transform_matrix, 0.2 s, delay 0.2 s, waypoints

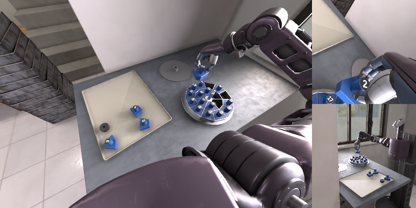R 392 -337 218, 1 1 -100, 92 38 1, 18, tips 12 24 104, 20 55 105, 5 55 106, -8 34 50, -18 34 45. Base. Head -20 57. Camera 115 -27 509, 51 -18 -84, -34 -94 0
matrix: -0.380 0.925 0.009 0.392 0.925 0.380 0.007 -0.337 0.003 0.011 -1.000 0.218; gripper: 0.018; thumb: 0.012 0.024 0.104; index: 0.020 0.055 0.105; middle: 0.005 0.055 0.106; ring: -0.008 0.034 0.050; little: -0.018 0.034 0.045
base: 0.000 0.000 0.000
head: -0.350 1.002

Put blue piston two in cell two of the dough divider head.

matrix: 0.177 0.984 -0.005 0.350 0.984 -0.177 -0.001 -0.431 -0.002 -0.005 -1.000 0.196; gripper: 0.004; thumb: 0.013 0.032 0.103; index: 0.019 0.051 0.104; middle: 0.005 0.051 0.104; ring: -0.009 0.035 0.050
head: -0.343 1.001
